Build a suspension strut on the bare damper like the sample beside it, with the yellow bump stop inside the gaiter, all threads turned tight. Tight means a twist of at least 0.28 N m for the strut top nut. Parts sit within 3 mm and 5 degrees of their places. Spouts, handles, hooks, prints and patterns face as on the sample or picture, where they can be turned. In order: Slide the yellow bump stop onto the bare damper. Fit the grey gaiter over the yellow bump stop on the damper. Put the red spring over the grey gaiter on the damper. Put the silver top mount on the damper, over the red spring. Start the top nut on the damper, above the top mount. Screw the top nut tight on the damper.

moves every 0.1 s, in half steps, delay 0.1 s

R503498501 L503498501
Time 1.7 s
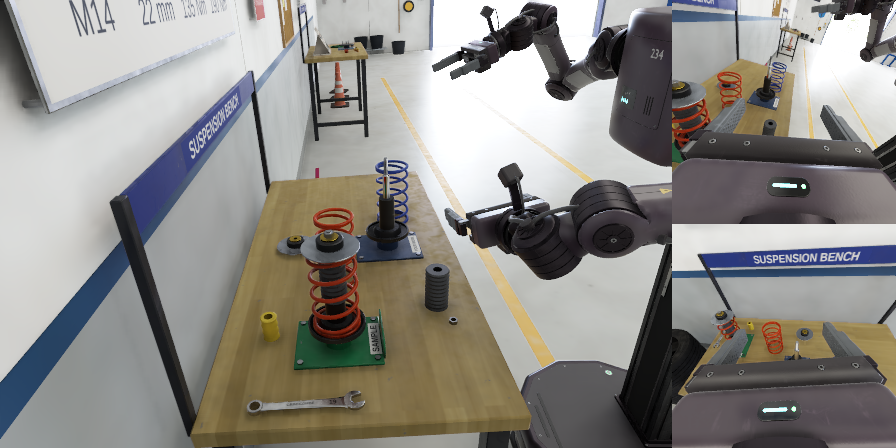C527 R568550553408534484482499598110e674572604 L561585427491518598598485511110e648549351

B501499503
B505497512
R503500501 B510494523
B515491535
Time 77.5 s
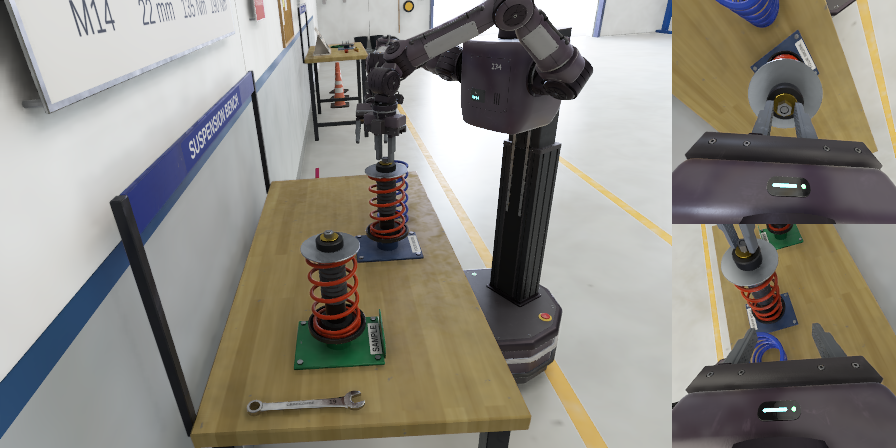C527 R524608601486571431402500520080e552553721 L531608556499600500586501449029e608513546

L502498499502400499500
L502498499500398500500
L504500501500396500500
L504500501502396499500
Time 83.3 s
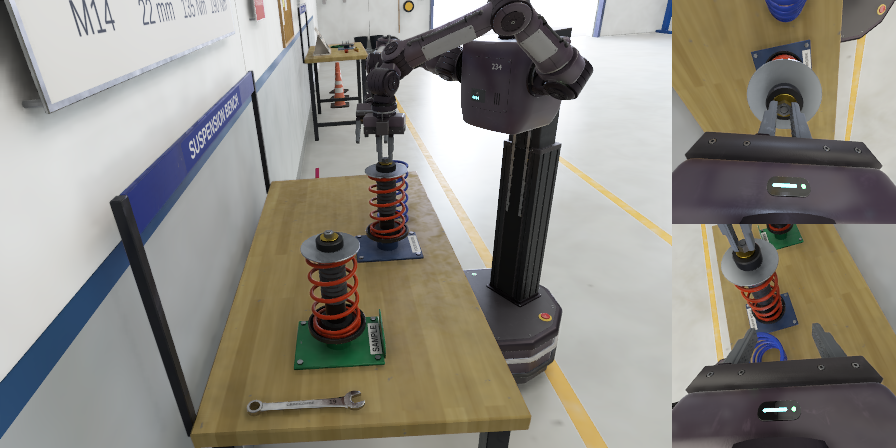C527 R524608601486571431402500520080e552553721 L531609556500600500590500457018e607514547

hold
hold
hold
L502498499501500502511
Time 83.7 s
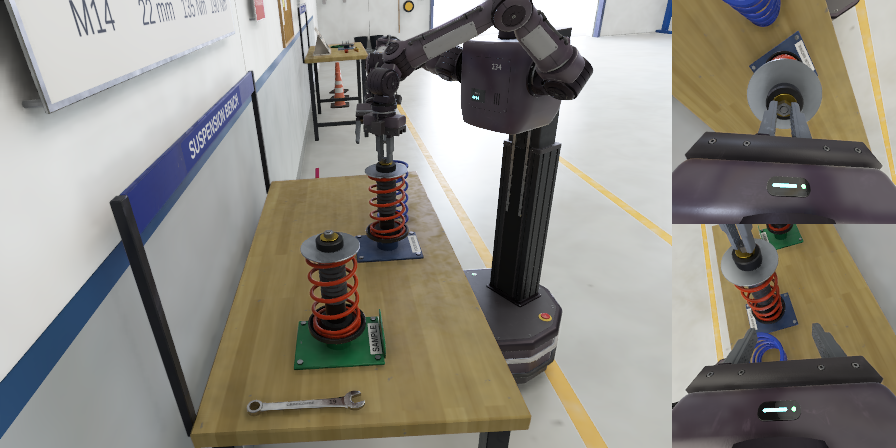C527 R524608601486571431402500520080e552553721 L531609556500600500581500442018e608513548

hold
hold
hold
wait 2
L504500499501492502500
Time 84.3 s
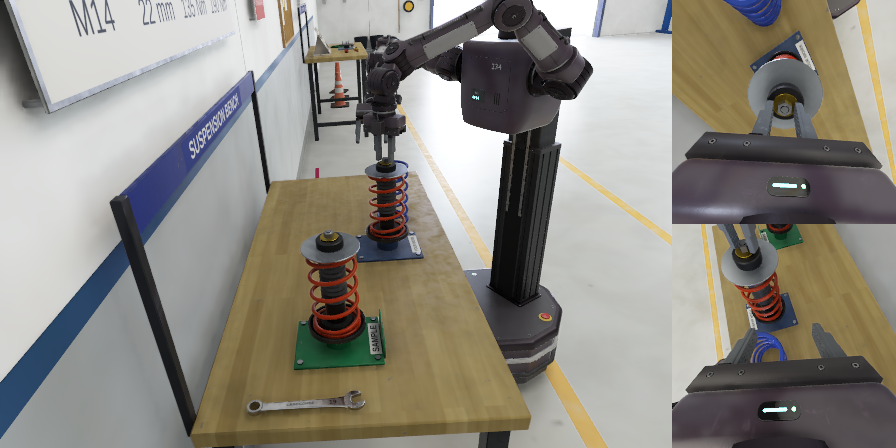C527 R524608601486571431402500520080e552553721 L531608556499600501581501442029e608513547

L504500501500454500500
L504498501500412500500
L502498499502396499500
L504500499502392499500
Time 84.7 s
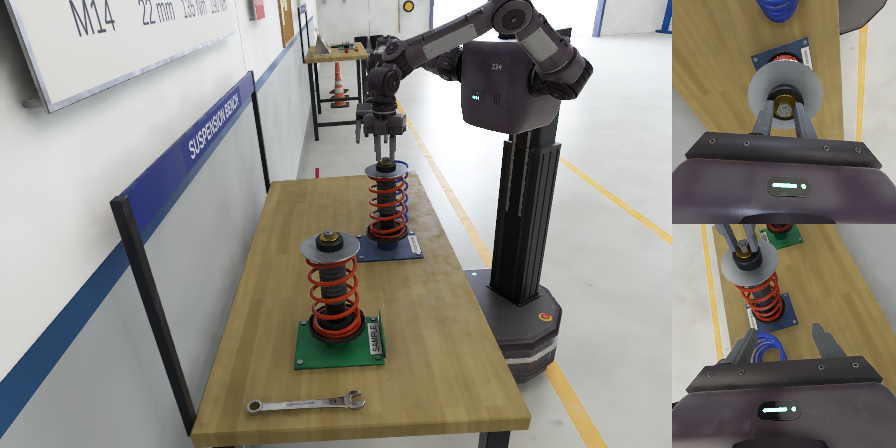C527 R524608601486571431402500520080e552553721 L531608556499600500599501483029e607516543

L504500499500392500500
L504498499500392500500
L504498499502392499500
L504498499502392499500
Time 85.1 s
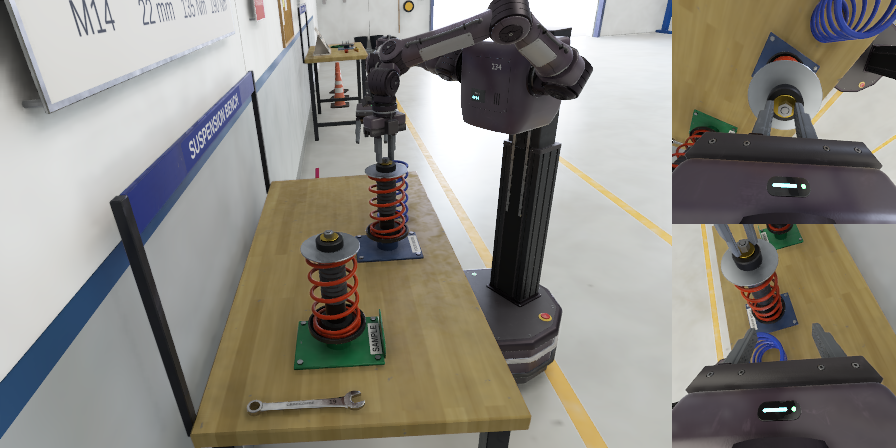C527 R524608601486571431402500520080e552553721 L531608556499600501578500562029e605522539

L504500499500394500500
L503500501500394500500e491516497
L504498501502392499500e495504504
L504498499502392499500e497500505
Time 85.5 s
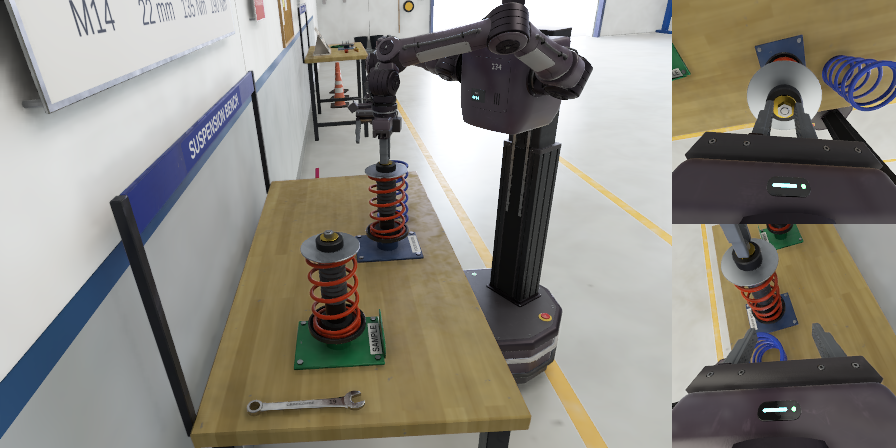C527 R524608601486571431402500520080e552553721 L531609556499600500518500598029e604525536

L504500499500392500500e495502506
L504498501500392500500e495502506
L504498501502392499500e495500506
L502498499502392499500e495504504
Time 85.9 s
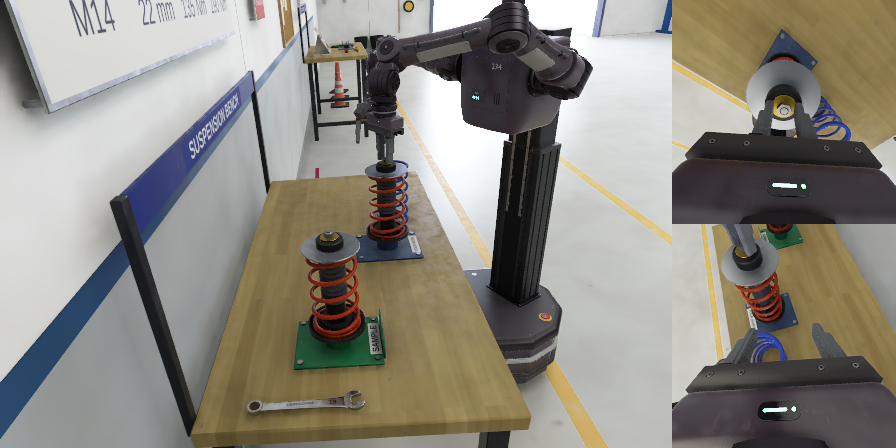C527 R524608601486571431402500520080e552553721 L531608556499600500431499572029e604524537

L502500499502392499500e494506502
L504500501502392499500e495502506
L504498499500392500500e497500505
L504498499500400500471e495504504
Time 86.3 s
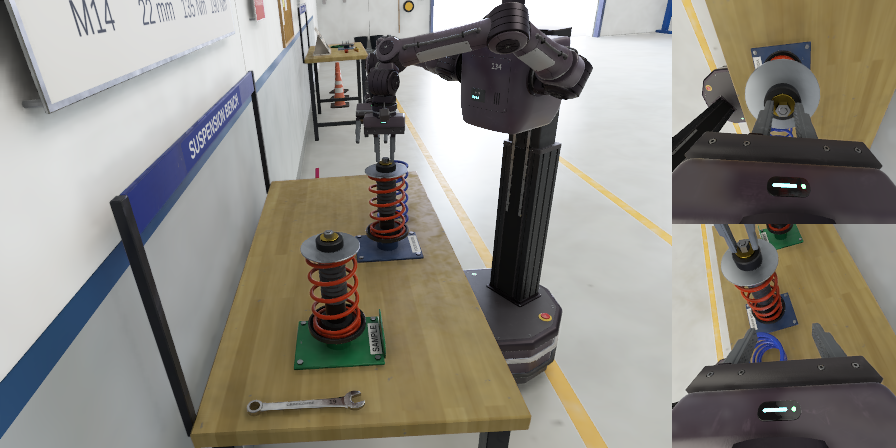C527 R524608601486571431402500520080e552553721 L531609556499600501400499508029e604525536

L504498501500436500500
L504500499500474500500
hold
hold
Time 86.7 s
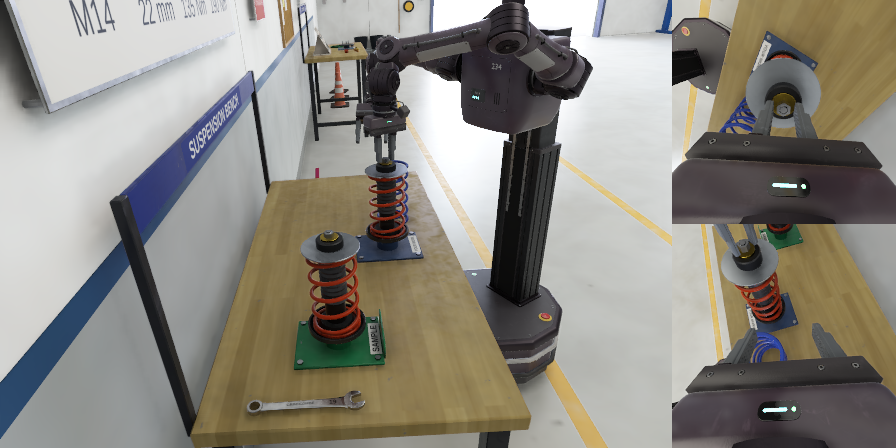C527 R524608601486571431402500520080e552553721 L531609556499600500409499458026e604525536

L502498499
hold
hold
hold
L502498499501544502500
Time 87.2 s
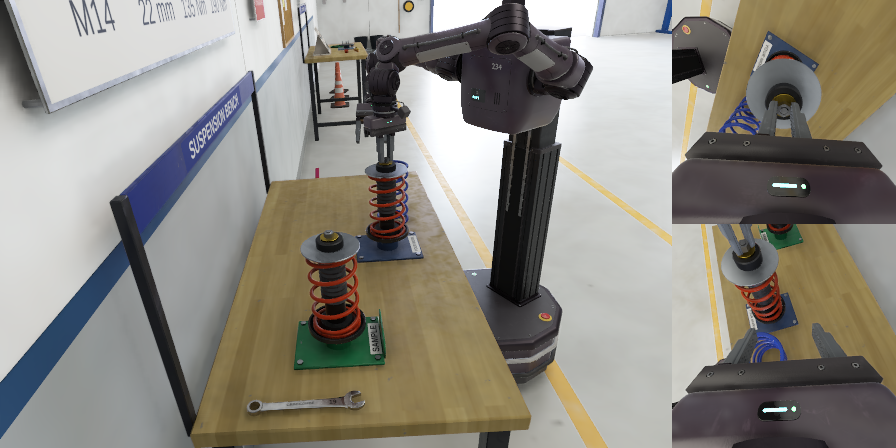C527 R524608601486571431402500520080e552553721 L531609556499600500409500458018e604525536

L502498499501588502500
L502498499499600503500e504478520
L502498499499600503500
L502498499499602503500
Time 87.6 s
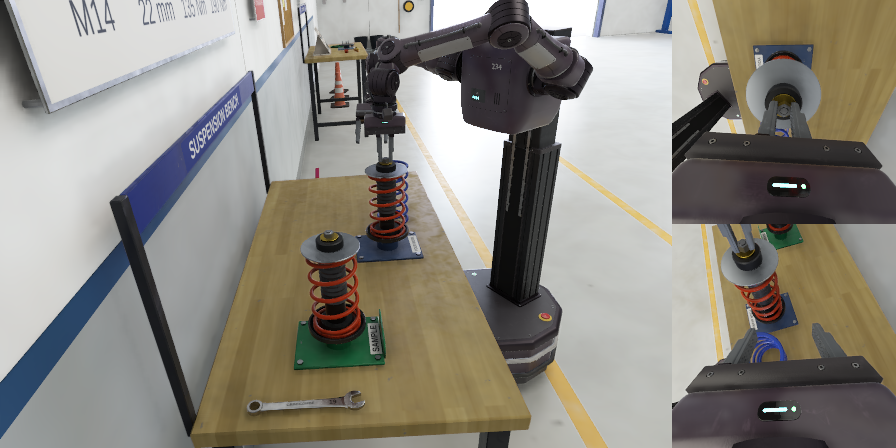C527 R524608601486571431402500520080e552553721 L531609556500600501404499528018e605521540

L502498499499602503500
L502498499499600503500
L502498499499600503500e501490510
L502498499499602503500e498500501
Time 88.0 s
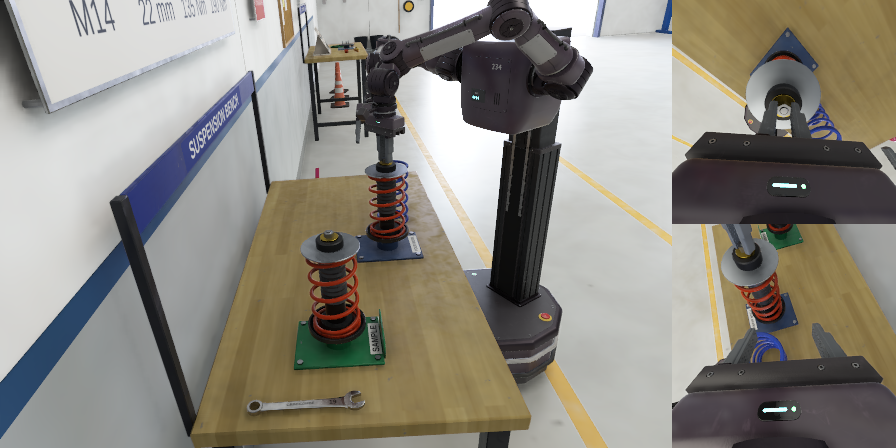C527 R524608601486571431402500520080e552553721 L531609556500600501444499583018e606518543

L502498499499602504500e499502498
L502498499499600504500e499504498
L502498499499600504500e499504498
L501498497499602503500e498502501
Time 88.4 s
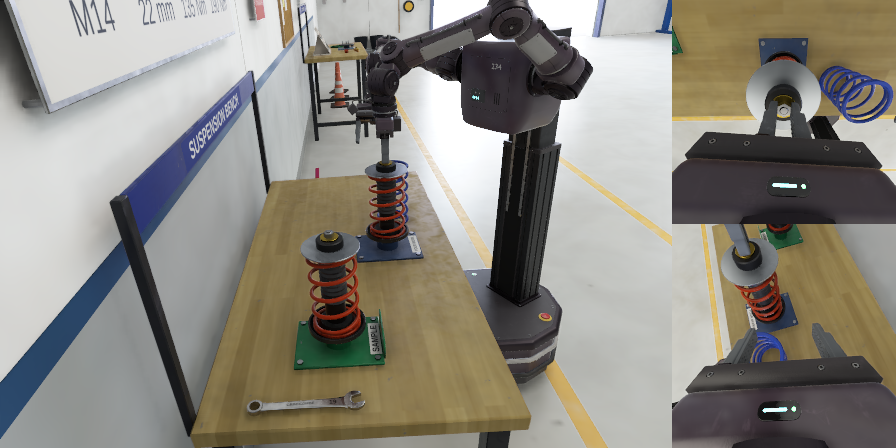C527 R524608601486571431402500520080e552553721 L531609556500600500528500596018e606517543

L501498497499602503500e498500501
L501498497501600502500e498502501
L501498497501600502500e497504499
L501498497499602504500e499504496
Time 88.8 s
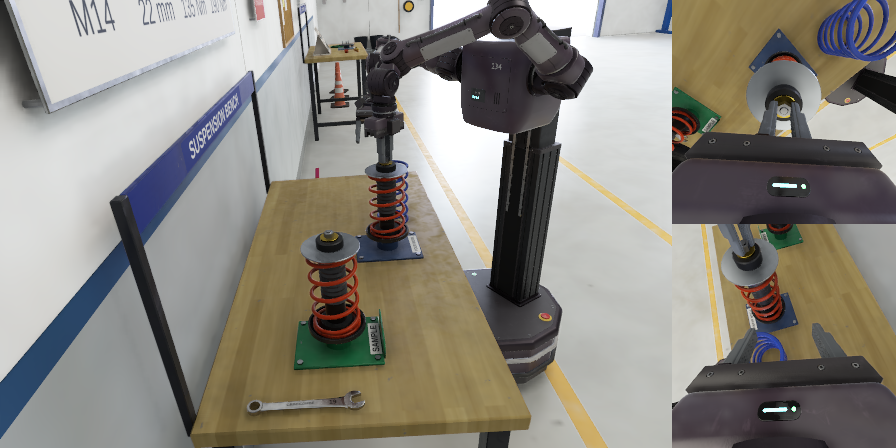C527 R524608601486571431402500520080e552553721 L531609556500600500587500549018e606517543

L501498497499600504500
L501498497499600503500
L501498497499602503500
L501498497499602503500
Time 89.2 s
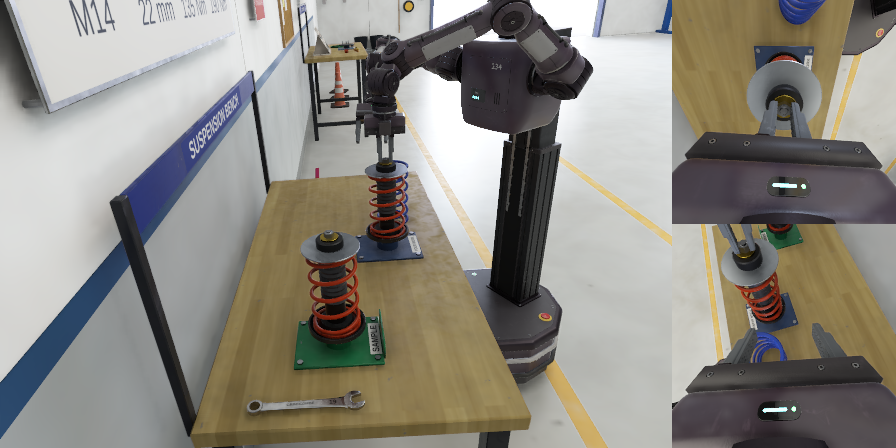C527 R524608601486571431402500520080e551553721 L531609556500600501599500483018e607515545

L501498497499594504500
L501498497501558504500
hold
L501498497501502502500
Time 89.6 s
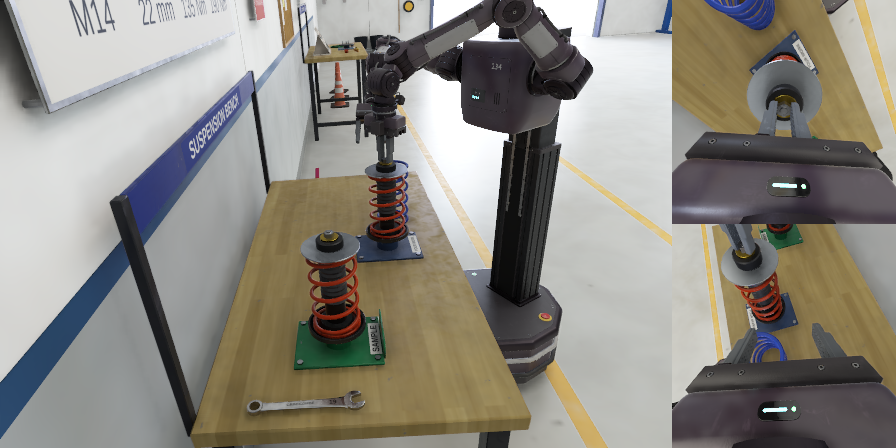C527 R524608601486571431402500520080e551553721 L531609556500600501575500434018e608512549

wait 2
L501498497501498502511
Le496508493
hold
L502498499501500502500
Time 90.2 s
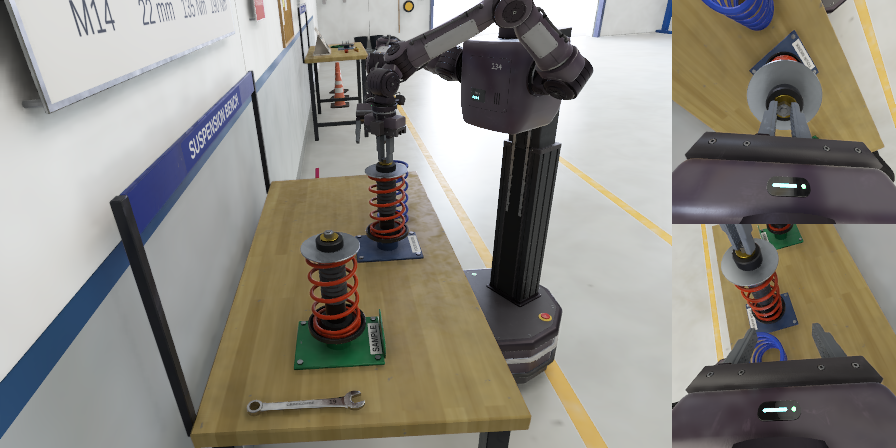C527 R524608601486571431402500520080e551553721 L531609556500600501575501434028e608512549

L504500501501492502500
L504498501500454500500
L504498501500412500500
L502500499502394499500
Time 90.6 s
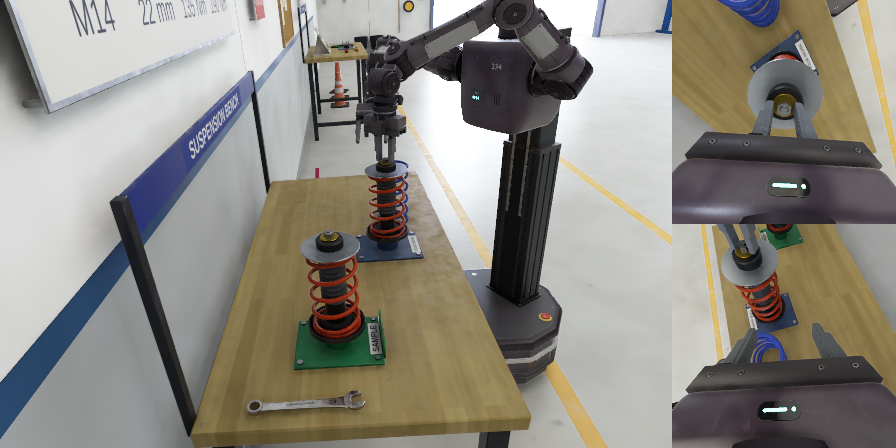C527 R524608601486571431402500520080e552553721 L531609556499600500589501454029e608514546

L503500497502392499500
L504498499500392500500
L504498501500392500500
L504500501502392499500
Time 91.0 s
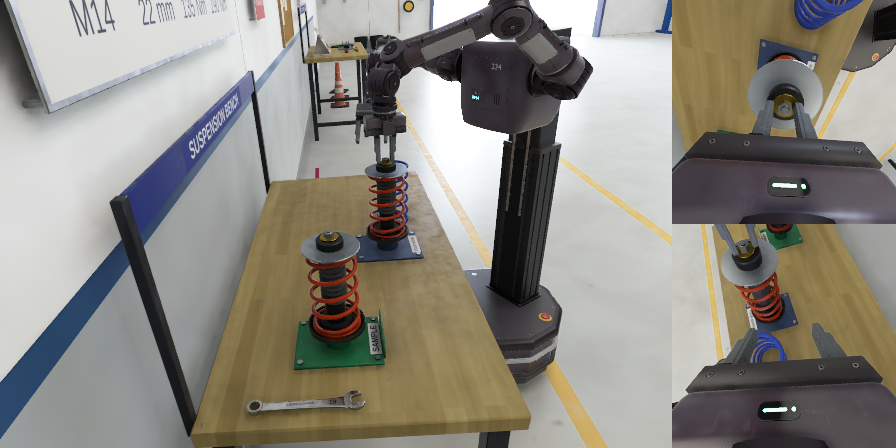C527 R524608601486571431402500520080e552553721 L531609556499600500597501525029e606517542

L504500499502394499500
L502500499500394500500
L502498499500392500500
L504498499502392499500e492516494
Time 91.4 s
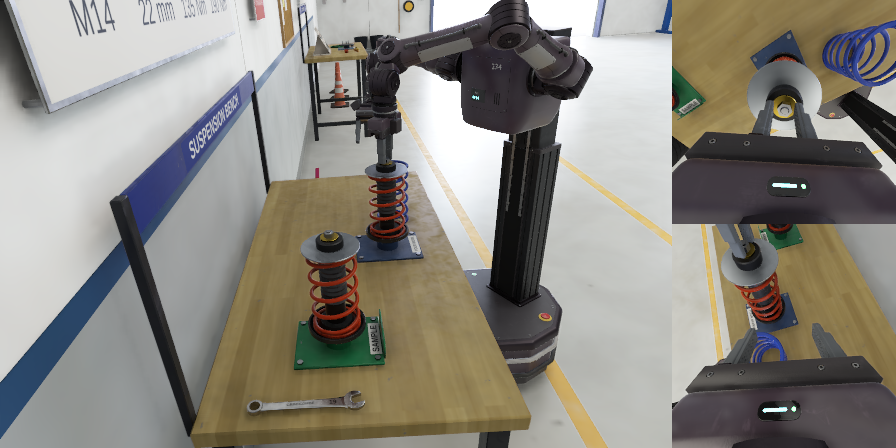C527 R524608601486571431402500520080e552553721 L531609556499600500547500588029e604523538

L504498499502392499500e495504504
L504498501500392500500e495502506
L504500501500392500500e495502506
L504500499502392499500e495500506
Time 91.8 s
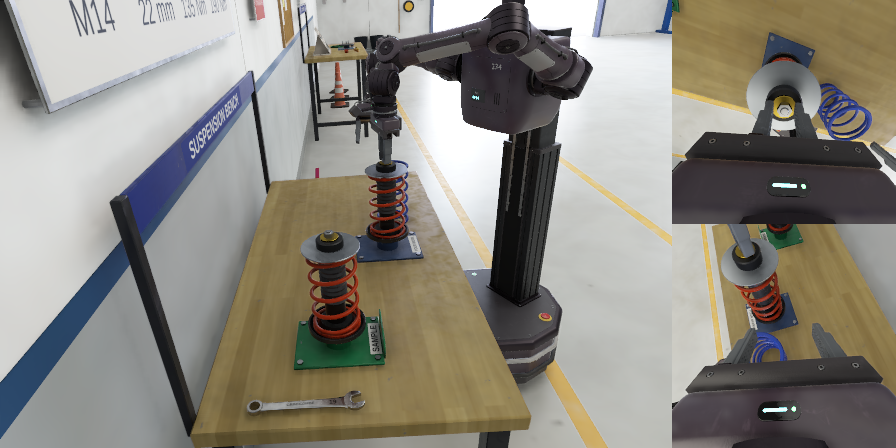C527 R524608601486571431402500520080e552553721 L531609556499600500456499590029e604525536

L502498499502392499500e495504504
L502498499502392499500e495506504
L504500501500392500500e497502505
L504498499500392500500e497500505
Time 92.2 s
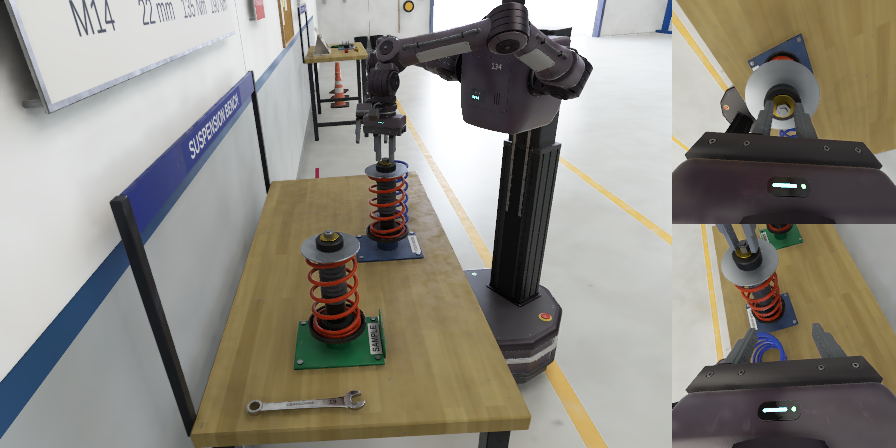C527 R524608601486571431402500520080e552553721 L531609556499600501404499528029e604525536

L504498501502400499471e495504504
L504498499502436499500
L504500499500476500500
hold
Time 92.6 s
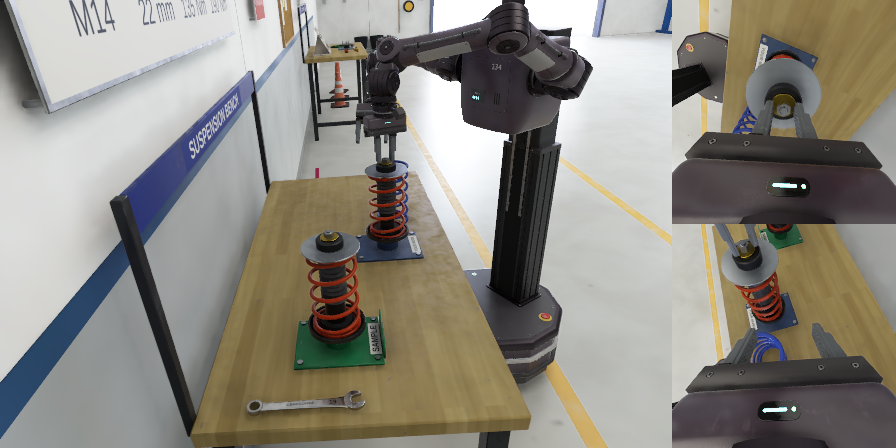C527 R524608601486571431402500520080e552553721 L531609556499600501404499471029e604525536

hold
hold
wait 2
L502500499498542501500
L502500499499586503500
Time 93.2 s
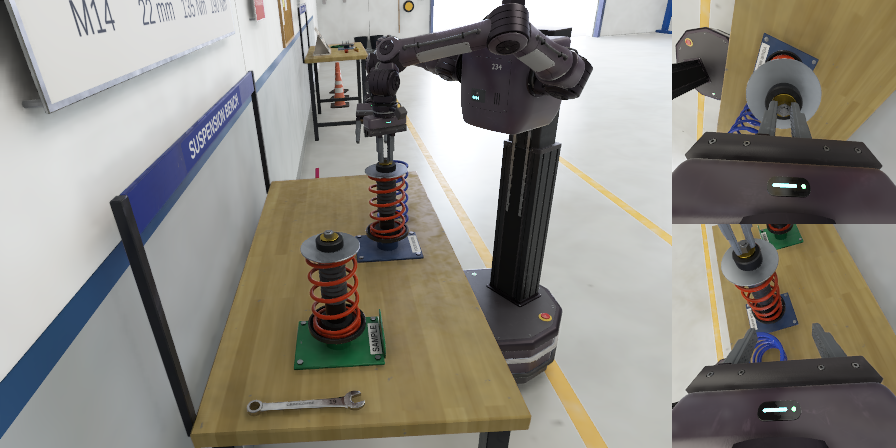C527 R524608601486571431402500520080e552553721 L531609556499600501404500473018e604525537

L502500499499602503500
L502500499499602503500e505476522
L502500499499602503500
L502500499499602503500
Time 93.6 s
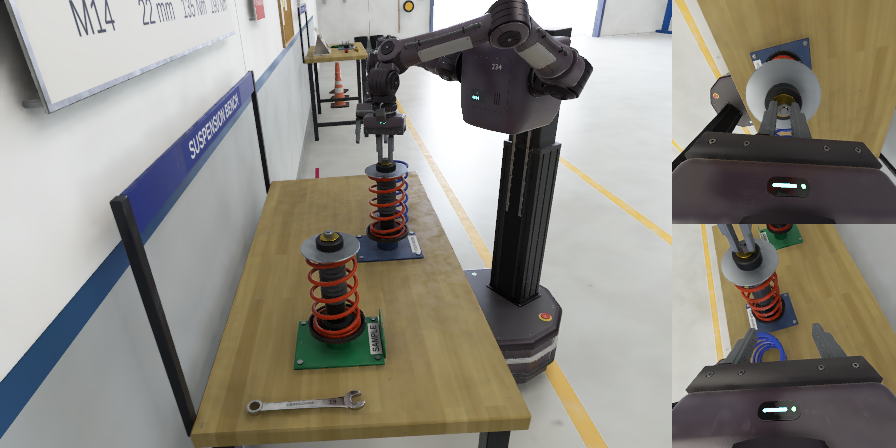C527 R524608601486571431402500520080e552553721 L531609556500600501408499539018e605521540

L502500499499602503500
L502500499499600504500e502492508
L502500499499600504500e499502496
L502500499499602504500e497504497
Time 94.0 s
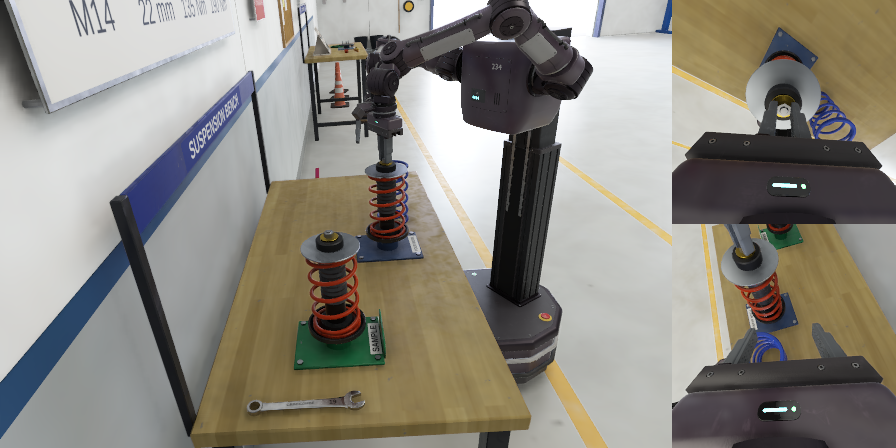C527 R524608601486571431402500520080e552553721 L531609556500600501471499596018e606517543

L502500499499602503500e497506497
L502500499499600503500e497506497
L501500497499600503500
L501500497499602503500e498502501
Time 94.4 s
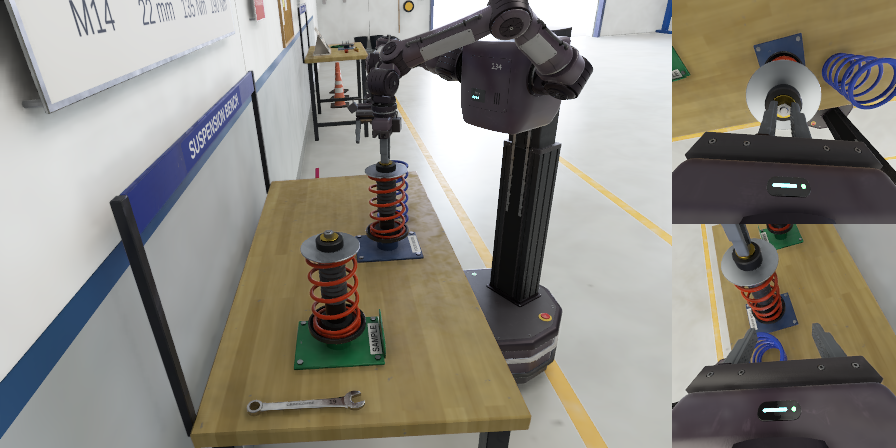C527 R524608601486571431402500520080e551553721 L531609556500600500538500592018e606517543

L501500497499602504500e498508492
L501500497501600504500e499504496
L501500497501602502500e497504499
L501500497499598503500
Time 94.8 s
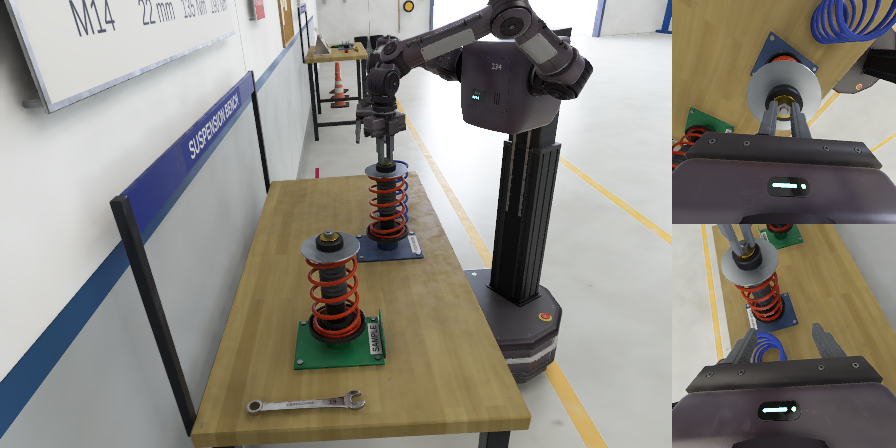C527 R524608601486571431402500520080e551553721 L531609556500600501596500529018e606517543

L501500497499580503500
L501500497499564503500
L501500497499556503500
L501500497501550502500
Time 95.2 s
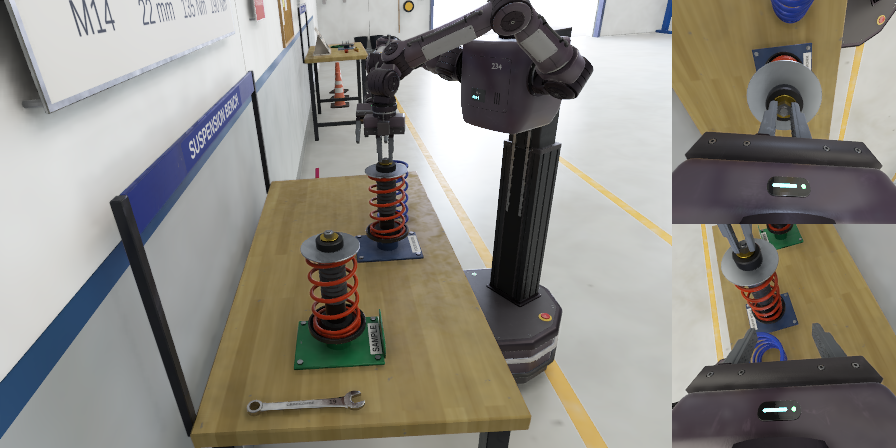C527 R524608601486571431402500520080e551553721 L531609556500600501596500472018e607514546

L501500497501534502500
hold
hold
L502500499501502502522
